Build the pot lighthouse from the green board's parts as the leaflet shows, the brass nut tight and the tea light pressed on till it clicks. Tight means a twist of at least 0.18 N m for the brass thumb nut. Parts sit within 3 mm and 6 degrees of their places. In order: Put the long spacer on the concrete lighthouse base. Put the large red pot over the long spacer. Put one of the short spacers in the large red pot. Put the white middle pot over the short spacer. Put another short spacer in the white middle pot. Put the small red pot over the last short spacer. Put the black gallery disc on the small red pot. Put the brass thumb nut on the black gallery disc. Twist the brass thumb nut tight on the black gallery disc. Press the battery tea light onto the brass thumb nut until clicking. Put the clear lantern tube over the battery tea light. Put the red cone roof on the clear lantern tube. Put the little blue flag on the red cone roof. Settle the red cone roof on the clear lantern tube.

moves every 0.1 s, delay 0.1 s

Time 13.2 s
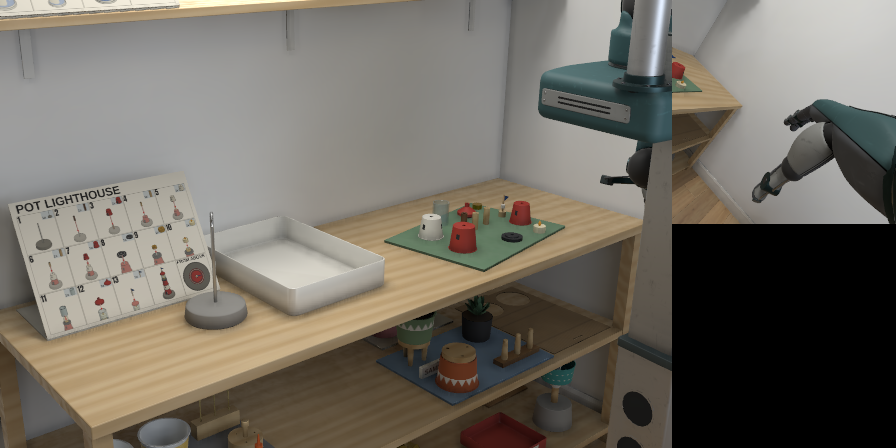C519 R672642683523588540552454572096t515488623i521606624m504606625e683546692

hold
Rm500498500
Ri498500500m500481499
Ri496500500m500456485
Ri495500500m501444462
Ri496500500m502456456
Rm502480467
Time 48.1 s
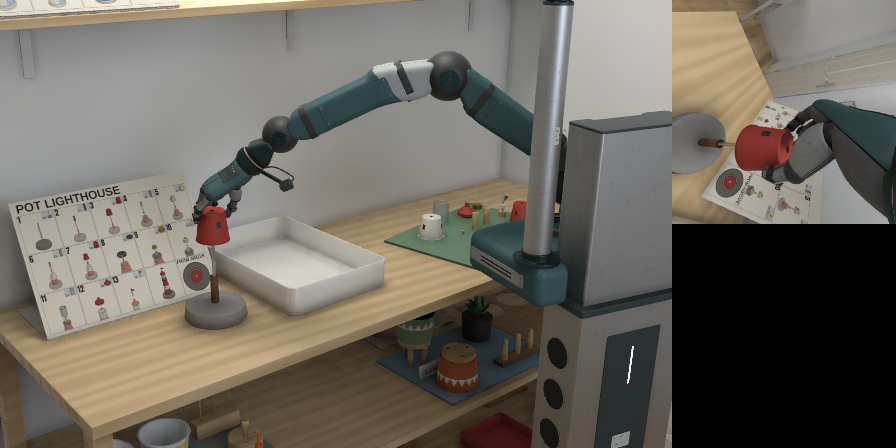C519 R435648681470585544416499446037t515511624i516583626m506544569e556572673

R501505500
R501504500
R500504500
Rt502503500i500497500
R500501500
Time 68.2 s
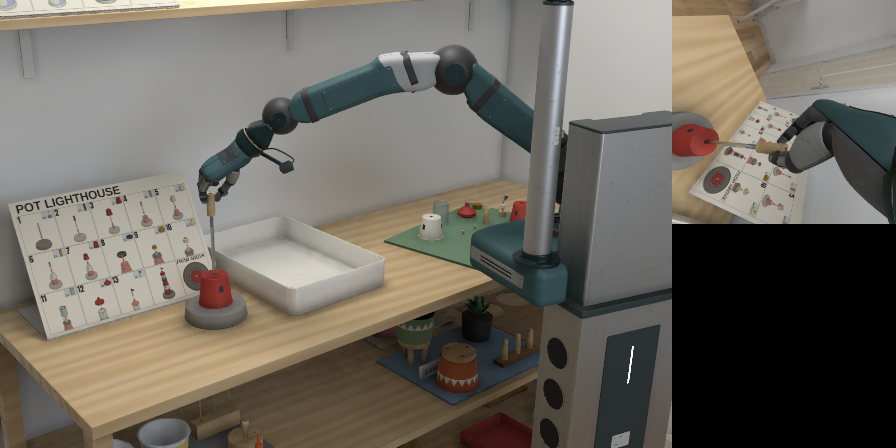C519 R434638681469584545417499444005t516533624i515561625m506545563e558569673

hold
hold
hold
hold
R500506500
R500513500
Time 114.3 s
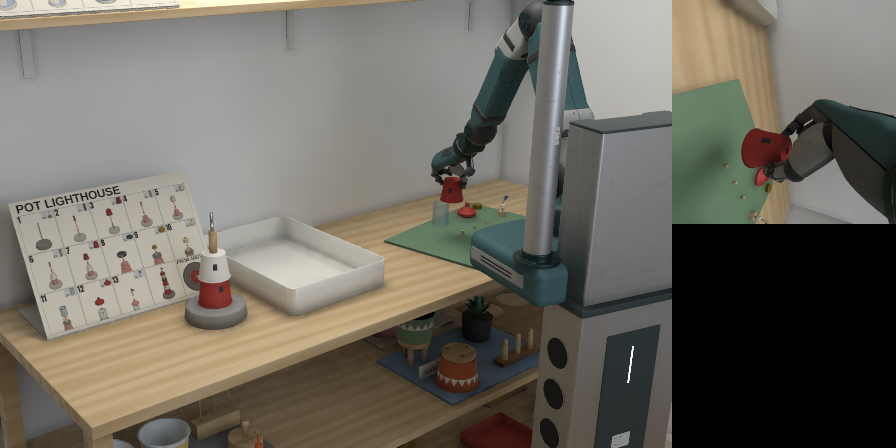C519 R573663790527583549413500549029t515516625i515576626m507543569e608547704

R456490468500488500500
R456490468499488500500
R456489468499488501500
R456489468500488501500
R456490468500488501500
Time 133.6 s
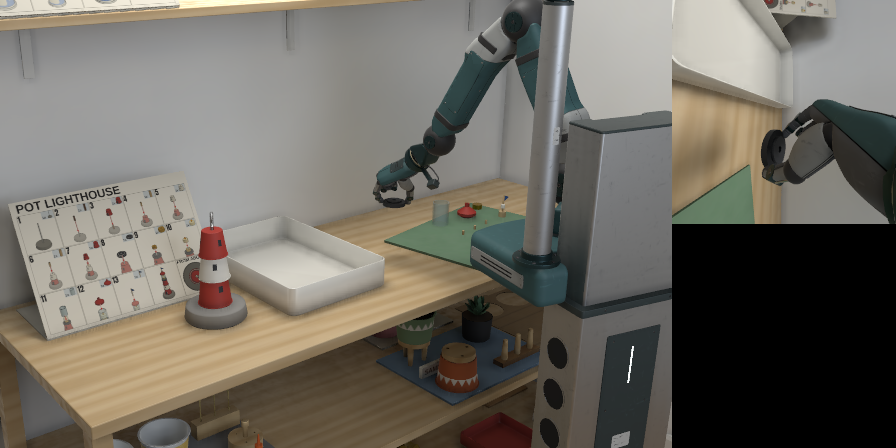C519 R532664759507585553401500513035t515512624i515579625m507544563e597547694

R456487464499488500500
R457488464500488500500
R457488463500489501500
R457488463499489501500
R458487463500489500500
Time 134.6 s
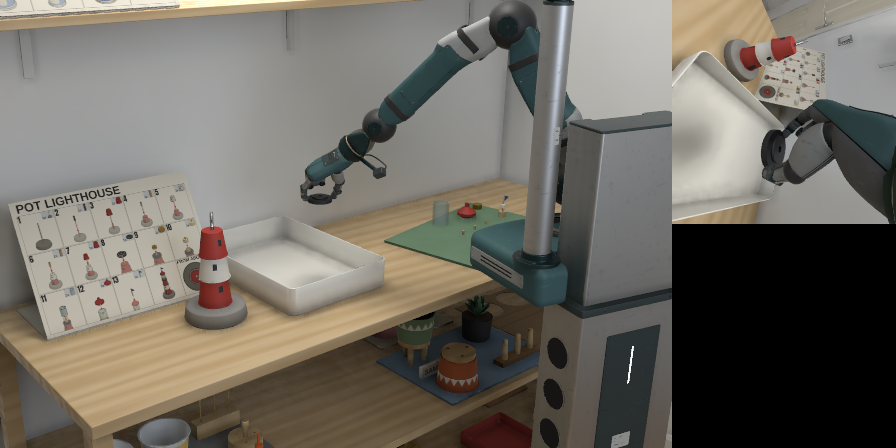C519 R486650722486585551404500473035t515512624i515579625m507544563e586549683

R459488463500492501500
R459487463500492501500
R459487464500492500500
R459487464500493500500
R459487464500493501500
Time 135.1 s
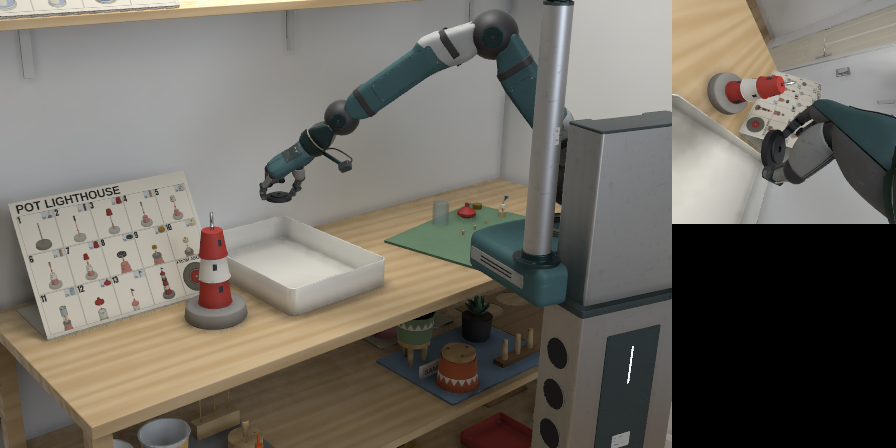C519 R464643704479585548409501458035t515512624i515579625m507544563e575554679

R460488464500493501500
R460490465500494501500
R459493467500495501500
R463498472500495501500
R470502478500496501500
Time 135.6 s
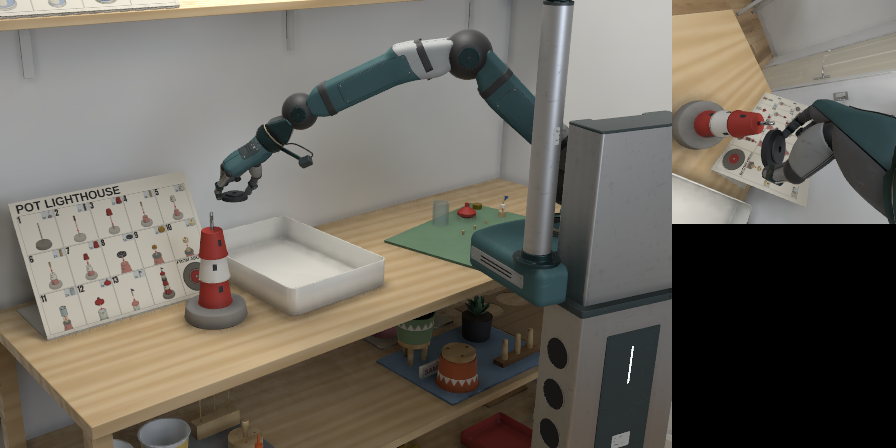C519 R443638688473585545414500449035t515512624i515579625m507544563e564563675

R481507486
R492509493
R498506498
hold
hold
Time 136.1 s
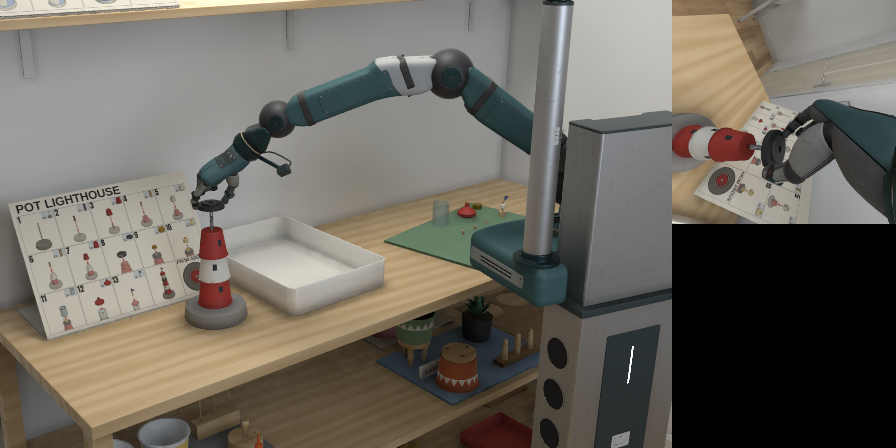C519 R434641681471585544416500446035t515512624i515579625m507544563e557571673

hold
R500500500
R500502500
R500504500
R500504500501499499500
R500504501
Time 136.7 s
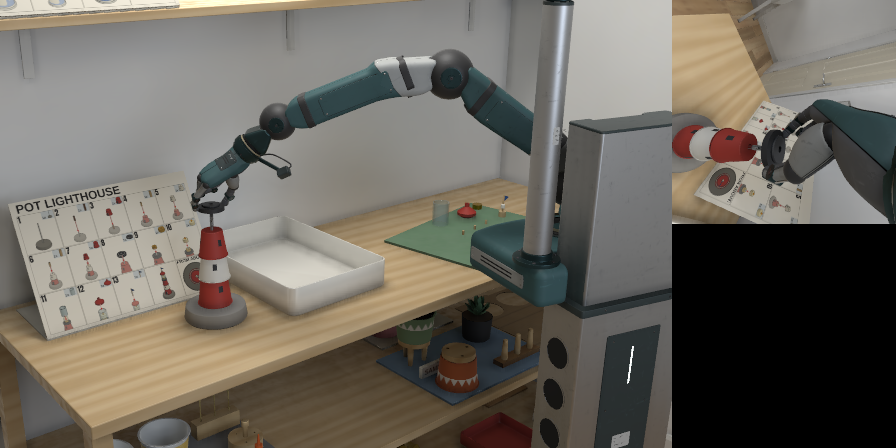C519 R434642681471585544416500446035t515512624i515579625m507544563e556571673

R500504500500500500500
R501504500
R501504500
R500504500
R500505500
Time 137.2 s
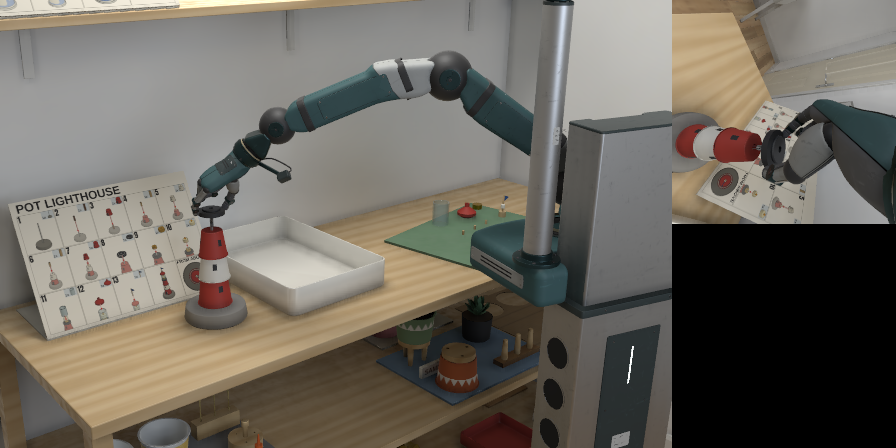C519 R434644681471585545416500445035t515512624i515579625m507544563e556572673

R500504500
hold
hold
hold
R501505500
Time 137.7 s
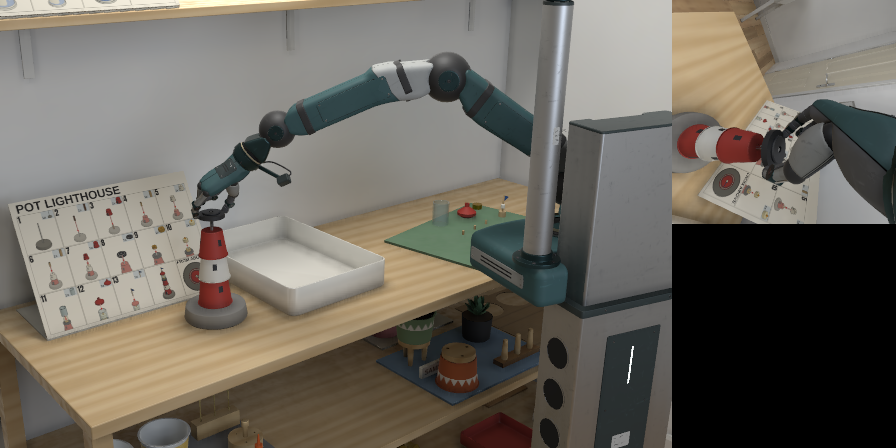C519 R434646681471585545416500445035t515512624i515579625m507544563e555572673

R501510501
R500513501
R500513501
R500511500
R500508500t500508499i501492499
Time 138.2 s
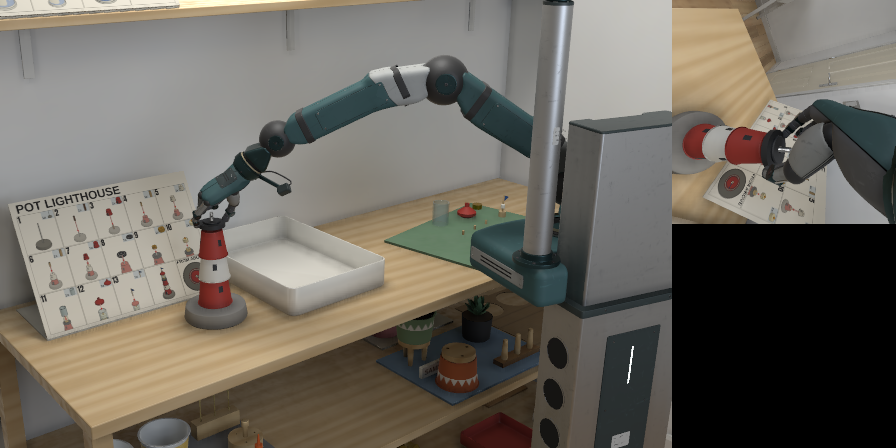C519 R434652681471585545416500445035t515512624i515579625m507544563e554574673

Rt500503500i500497500
R501501500t500499500i500501500
Rt500497500i500503500
R500500500t500495500i500505500
Rt500495500i500507500m500499505
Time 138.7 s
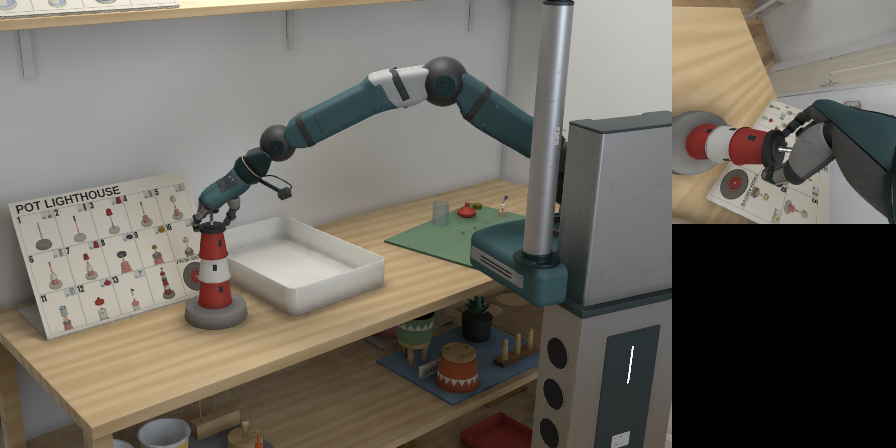C519 R434653681471585545416500445039t514509624i515582625m507544563e554575673

Rt501498500i500505500m500500506
Rm500500506
Rm500500506
Rm500500505
Rm499500504
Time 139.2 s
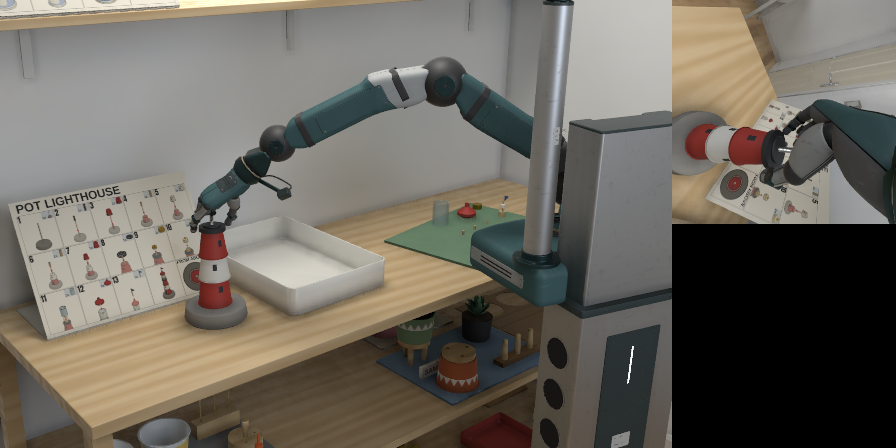C519 R434653681471585545416500445043t515507624i515587625m507544572e554575673

hold
Rm499500503
R500500500m500500503
R503496496500499500500
R507492490
R512484483500497500500
R516476478500497500500t500506500i500494500m500500499
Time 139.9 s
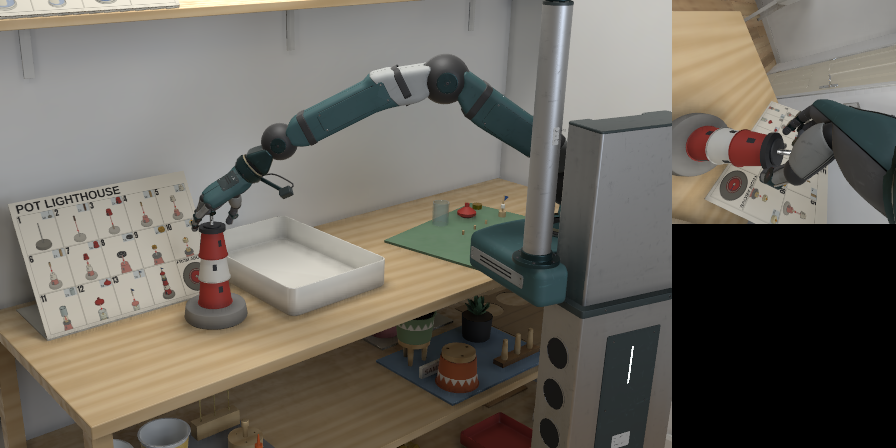C519 R436651678470585544417500444043t515507624i515587625m506544575e557571672

R523471479499497499500t500512500i500488500
R530471487t500512500
R535483507498503499500t500503500i500497500m500500499
R536497528497507498500t500501500i500497500
R534505539497509497500t500502500
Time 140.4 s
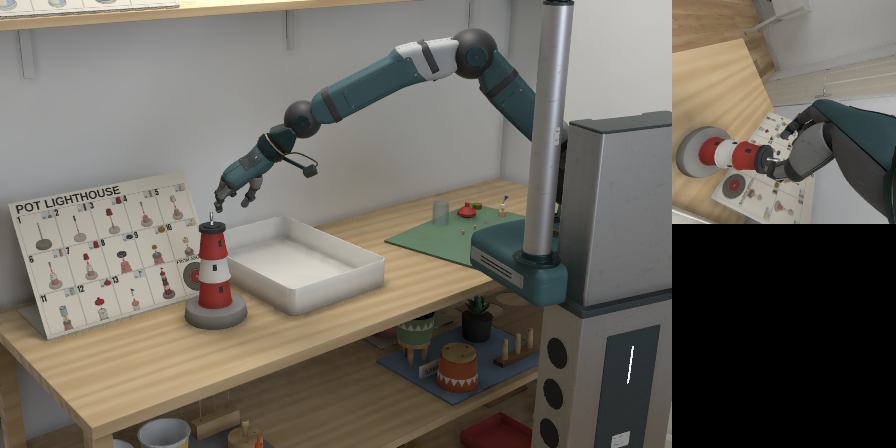C519 R451639675471586543417499444028t515517624i515577625m506544574e571557672

R533508542497510497500
R533509542497511498500t500503500i500496500
R533510543497511498500t500499500i500499500
R532510544497511498500t500501500m500500501
R532509544497512498500i500501500
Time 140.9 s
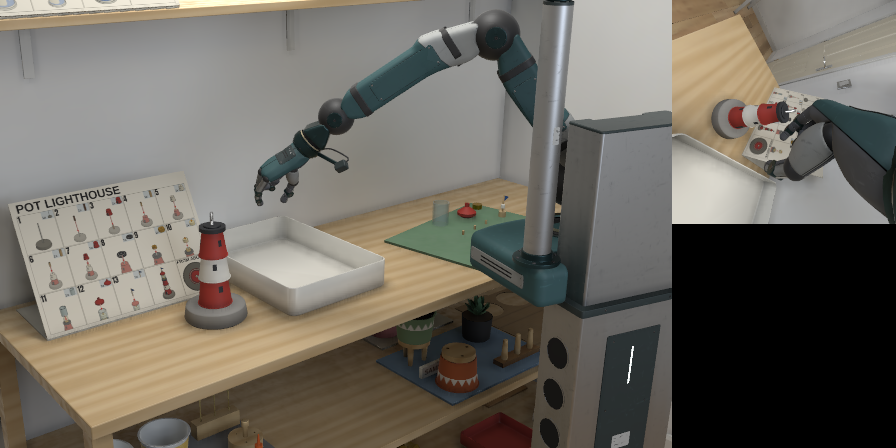C519 R469643696482589542408500461025t515519624i515573625m506544574e581551678

R533509544497512498500t500501500
R533509544497512499500
R533510544497513499500
R533510545497513499500
R533509545497514499500
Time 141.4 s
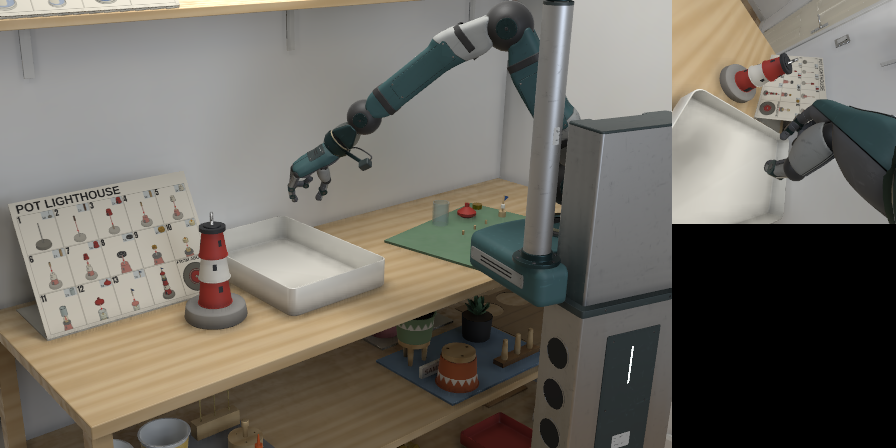C519 R488649718493592539401500484024t515519624i515574626m506543575e588548683

R533509544497514499500
R533509544497514499500
R533509545497514500500
R534509545497515500500
R534509545497515500500
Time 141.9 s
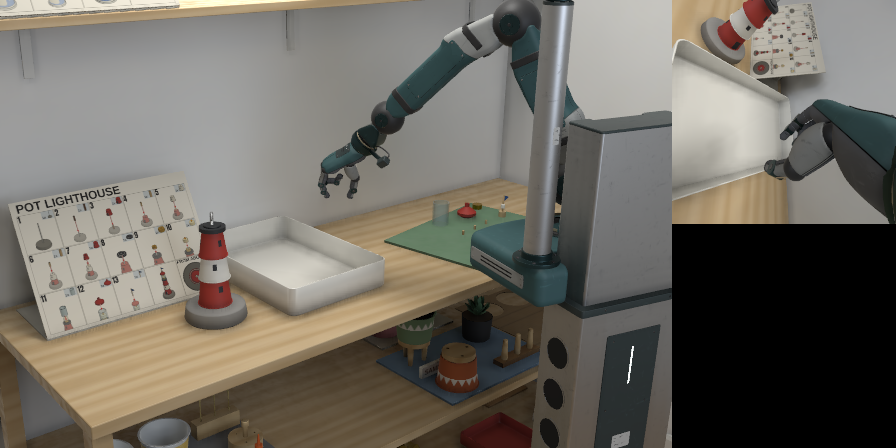C519 R506654741504594534401500511024t515519624i515574626m506543575e592547690

R535510545497515500500
R535510544497515501500
R534509544497515501500
R534509545497515501500
R535509545498515501500
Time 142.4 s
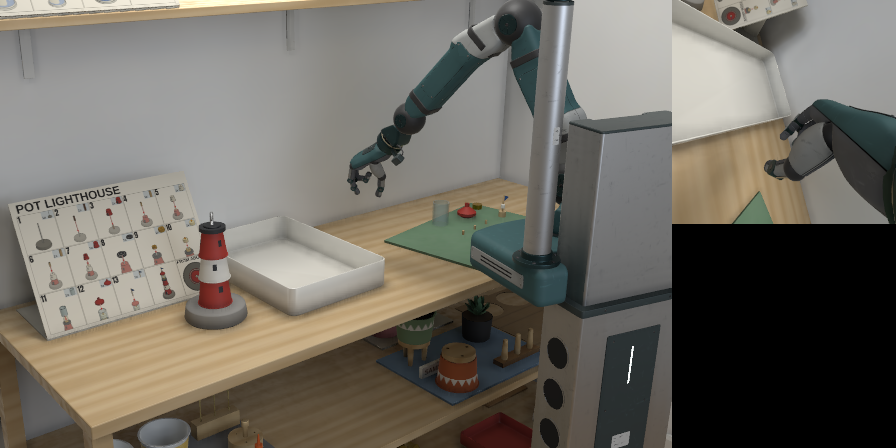C519 R524659763511596525408500539024t515519624i515574626m506543575e594549698

R536510545498515501500
R535509544498515502500
R535509544498515502500
R535509544498515502500
R535509544498515502500
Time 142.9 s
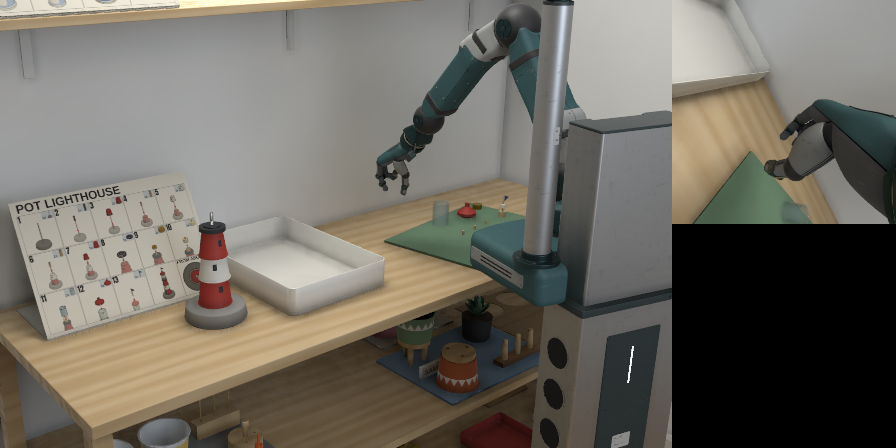C519 R542665786514598517423500564024t515519624i515574626m506543575e597553710

R535509544498514502500
R536510544498514502500
R536510543498514502500
R536509543499513503500
R535509543499513503500
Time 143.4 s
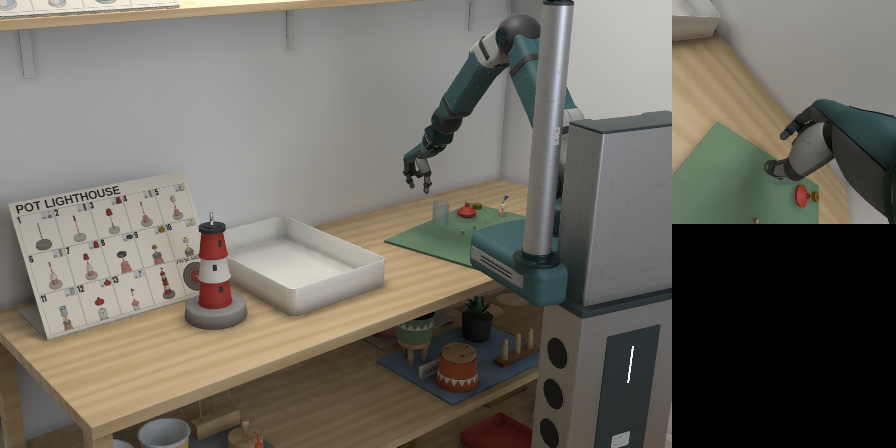C519 R561670809513599508443501582024t515519624i515574626m506543575e601561723

R535509543499513503500
R535509543499512503500
R536509542500512503500
R536510542500512503500
R535510542500511503500
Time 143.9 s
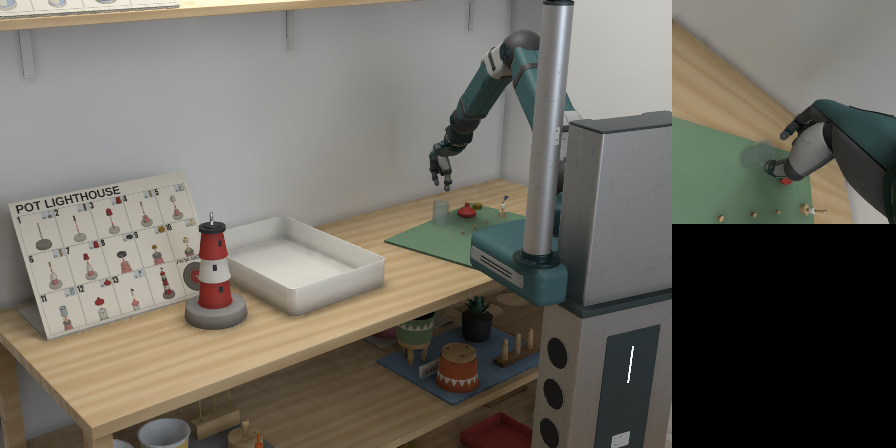C519 R580675831508600503464500593024t515519624i515574626m506543575e607572736

R535509542500511503500
R535509542500511503500
R535509541500511503500
R534511541500510503500
R533514540500509503500
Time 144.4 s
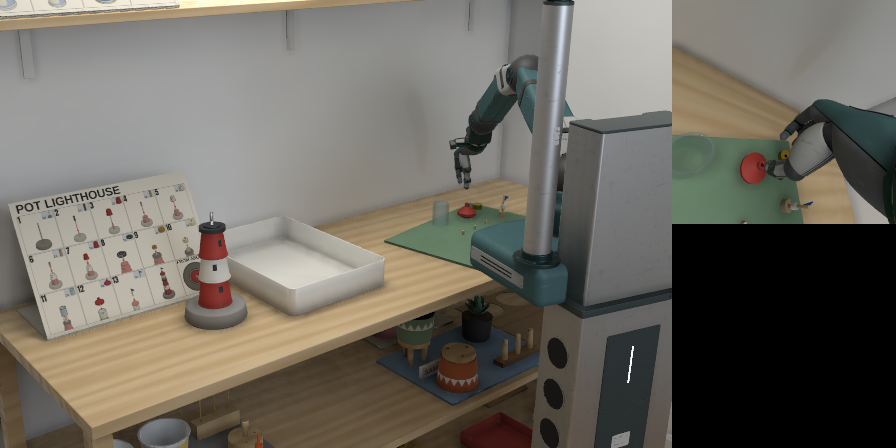C519 R598681854503600500485501599024t515519624i515574626m506543575e615590749

R530518537501508503500
R521525525501506502500
R510530511
R503525504
R500516501
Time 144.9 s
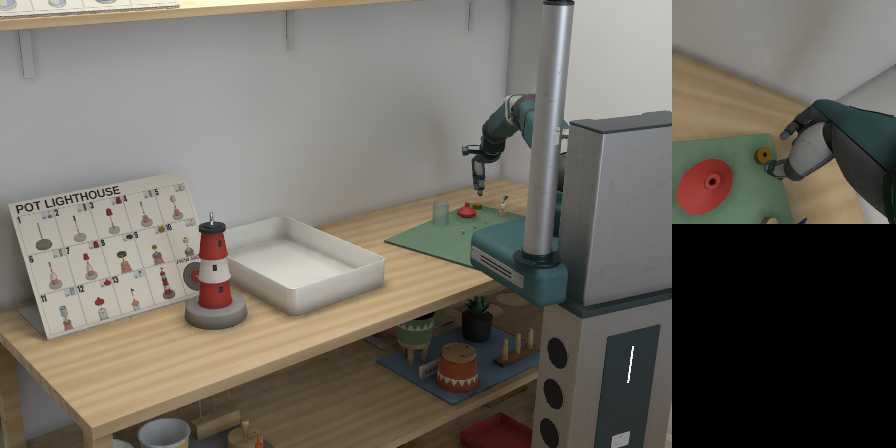C519 R609693867500600499496501600024t515519624i515574626m506543575e619612755

R500508500
hold
hold
hold
R500506500
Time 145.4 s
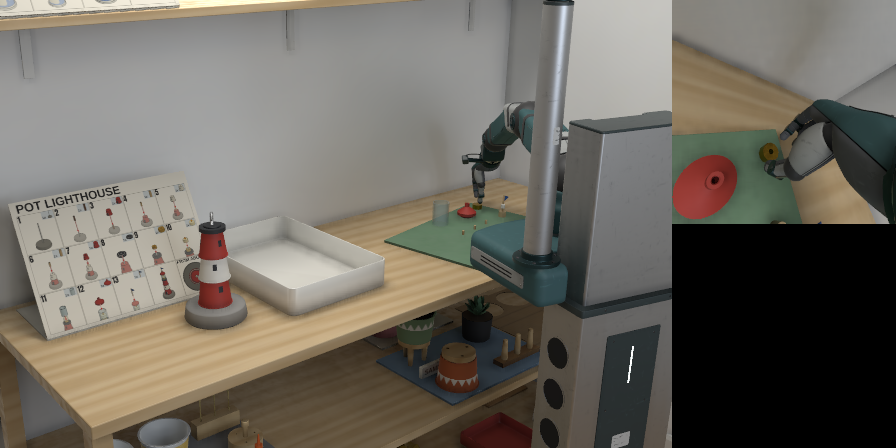C519 R609696867500600500495500600024t515519624i515574626m506543575e619613755

R499513501
R499515501
R500512500
R500506499
R500502500
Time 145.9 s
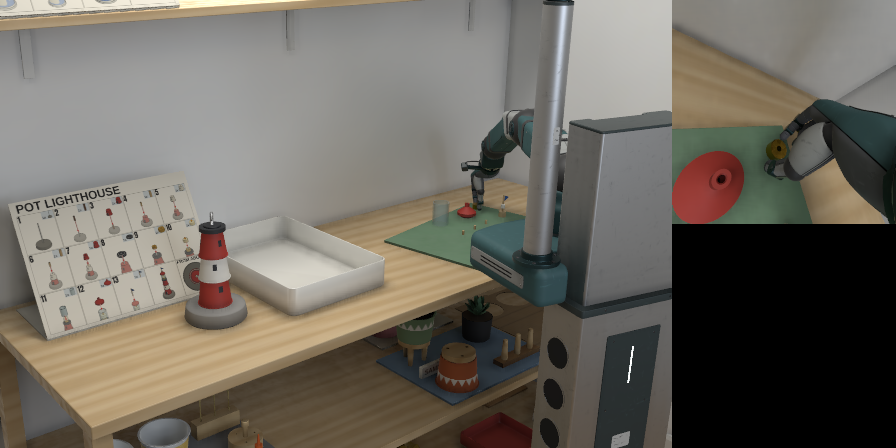C519 R609702867500600500495500600024t515519624i515574626m506543575e618618756

hold
Rt500505500i500495500
hold
Ri500495500
Rt500504500i500494500
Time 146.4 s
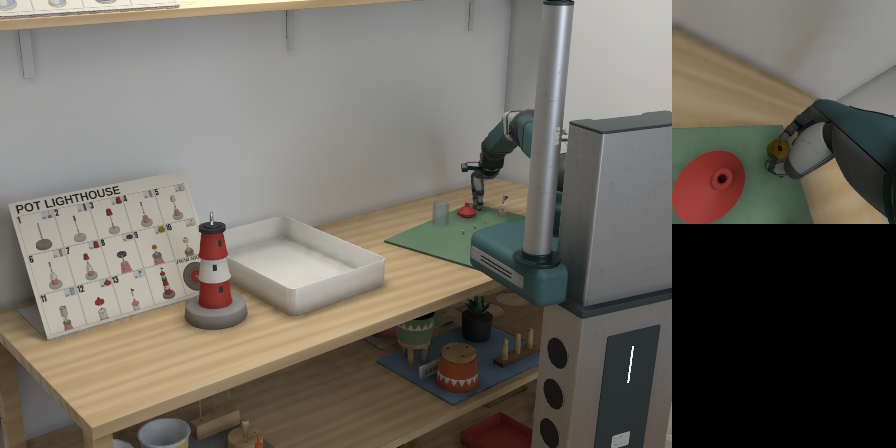C519 R609702867500600500495500600018t516524624i515570626m506543575e618618756

Rt500504500i500495500
Ri500494500
Rt500501499i500497499
Rt500505499i501493498m500500498
Rt500509498i501490497m500500497
Rt500511497i501490497
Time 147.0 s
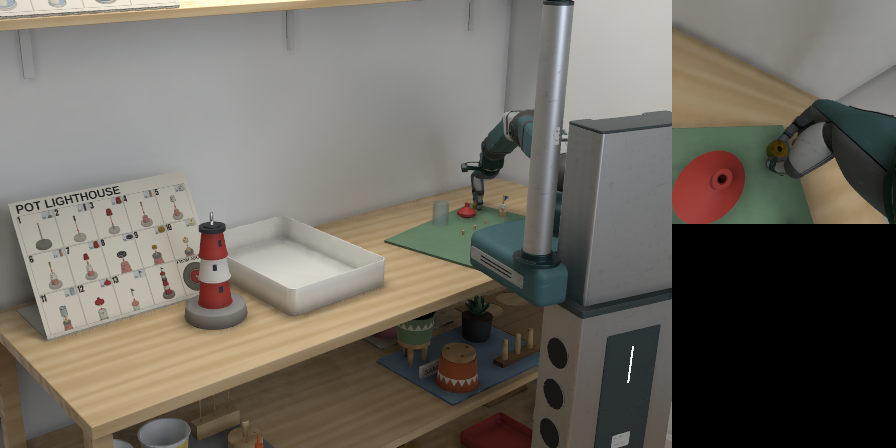C519 R609702867500600500495500600015t515525624i516566625m506544573e618618756

Rt501512497m500500497
Ri501490498m500500497
Rt501511498m500500497
Rm500500497
hold
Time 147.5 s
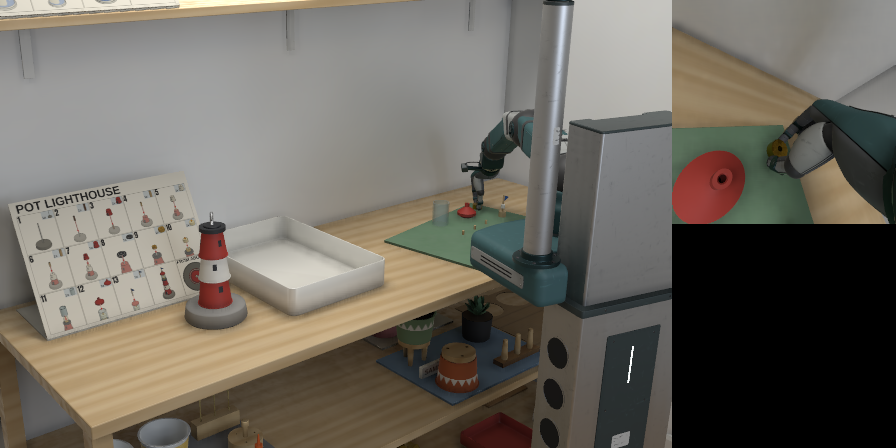C519 R609702867500600500495500600014t515526624i515566626m506544569e618618756

Rm500500497
hold
R500499500m500500497
R500495500
R500489500i502489497m500501497
R500481500
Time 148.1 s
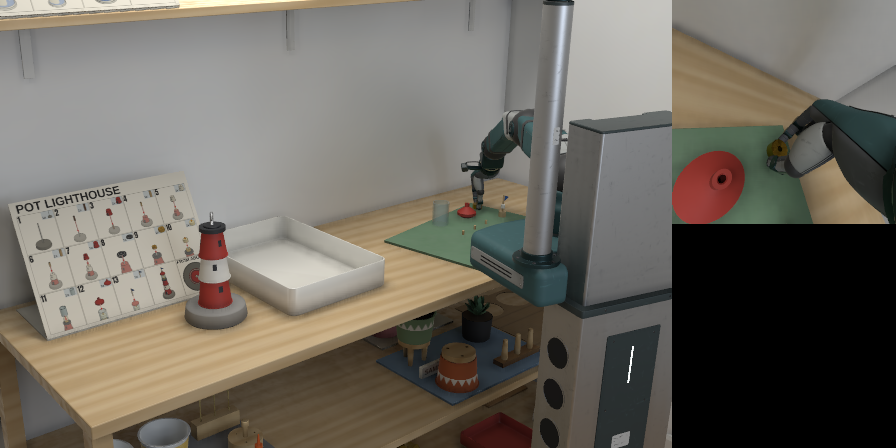C519 R609701867500600500495500600014t515526624i515566626m506544565e618616756

R499475498
R493469492500499500500
R486465485500498500500
R477470475500496500500
R469479466499495500500
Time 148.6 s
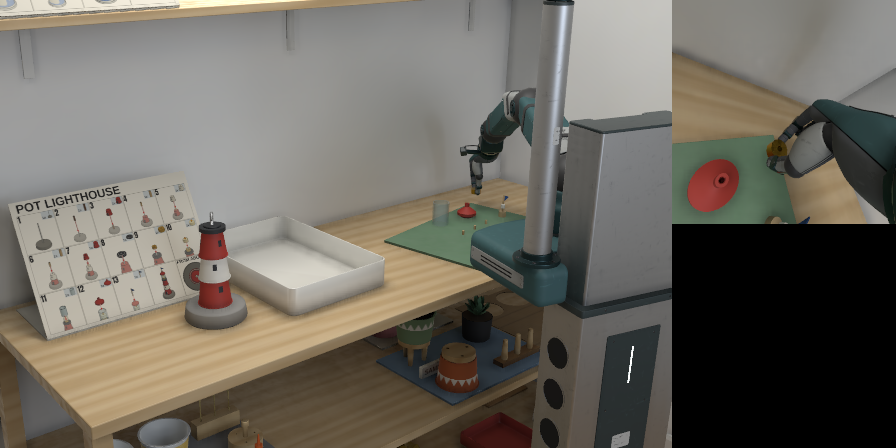C519 R606687864500600501494499600014t515526624i516566626m506545563e617602753

R465483463499494500500
R464484462499494500500
R464485462499493500500
R463485462499493500500
R463485462499493500500
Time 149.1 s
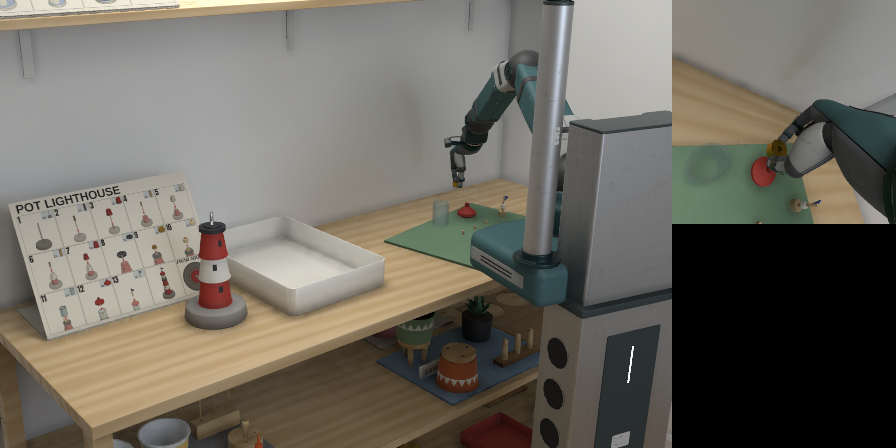C519 R586676842500600501481499598014t515526624i516566626m506545563e609576739

R463485462499493500500
R463486462499492500500
R463487462499492500500
R462487462500492500500
R462487462499492500500
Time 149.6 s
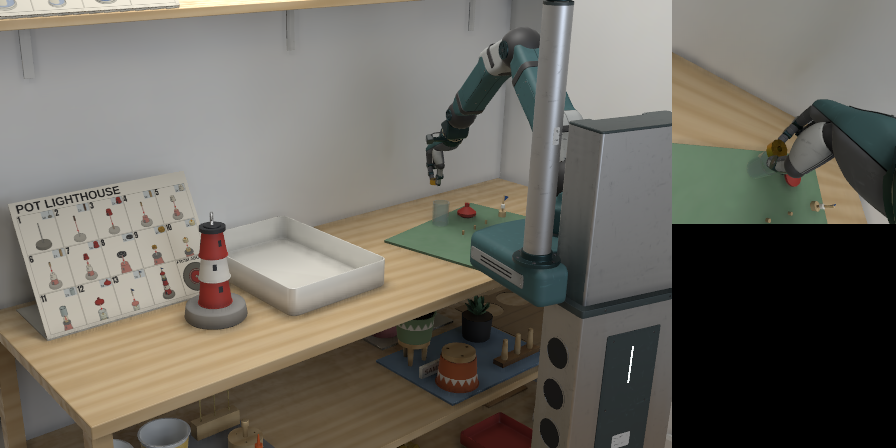C519 R567669822500600500468500595014t515526624i516566626m506545563e602563727

R462488461499491500500
R462488461500491500500
R462488461500491500500
R462489461499491500500
R462490461499490500500
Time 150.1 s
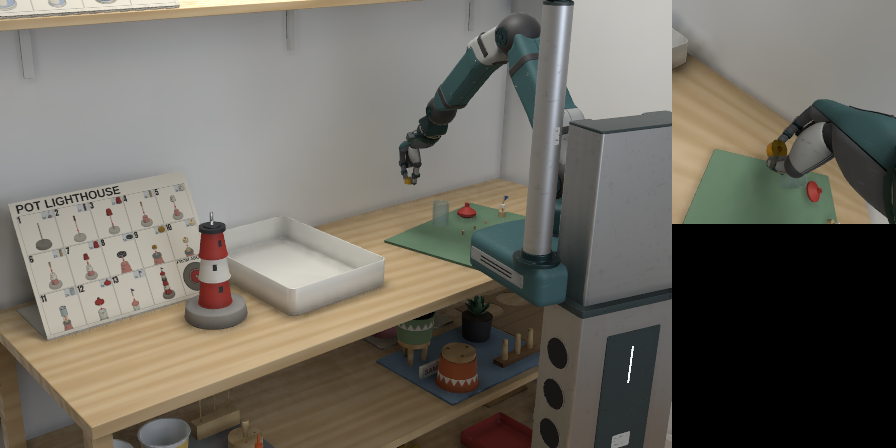C519 R547662801500600501452499588014t515526624i516566626m506545563e598556715

R461490460499490500500
R462490460499490500500
R462491460500490500500
R462491460500490500500
R461491460499490500500
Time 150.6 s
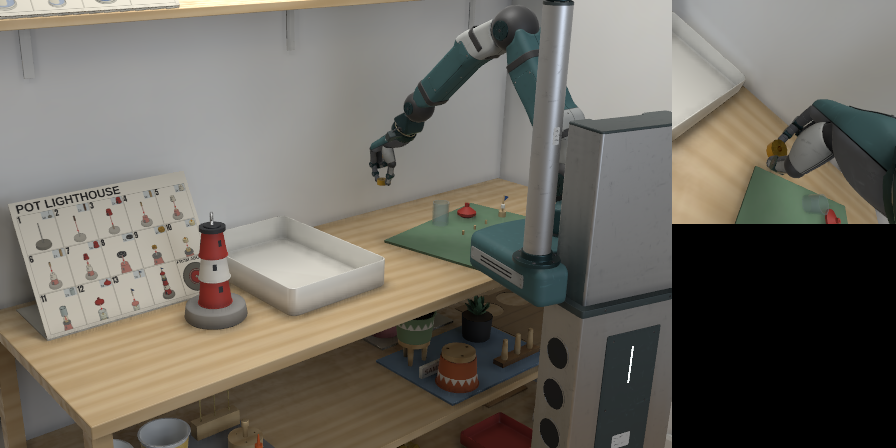C519 R527657780500600500436500577014t515526624i516566626m506545563e594552705

R461491460499490500500
R462491460500490501500
R462491459500489501500
R462491459500489500500
R462491459499490500500t502511497i501490497
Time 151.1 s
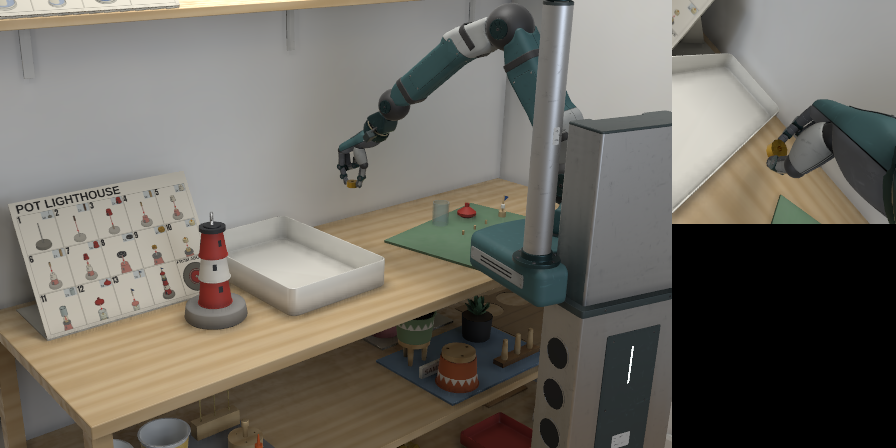C519 R509653761500600500423500564014t515526624i516566626m506545563e590551699

R462490460499490500500
R463491459500490500500
R463491459500490501500
R463491459500491501500
R463491459500491500500
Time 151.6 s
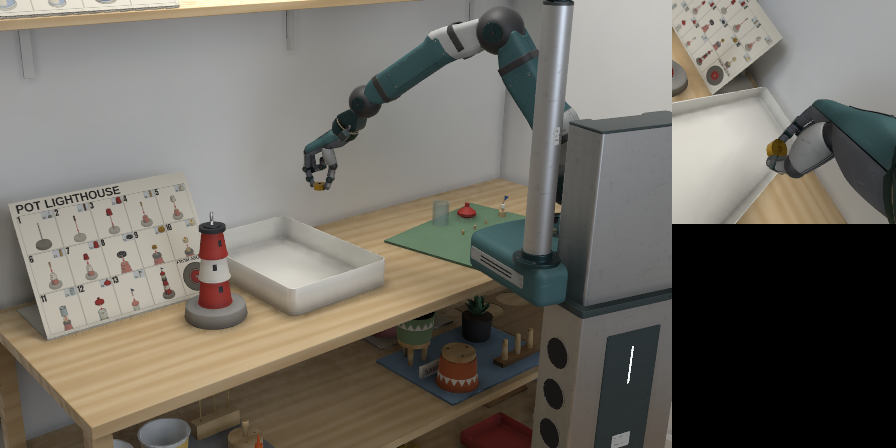C519 R487647738500600500412500547014t516526624i515566625m506545563e582553691

R463491459500491500500
R463491459500491500500
R464491459500491501500
R464490459500492501500
R464490460500492500500
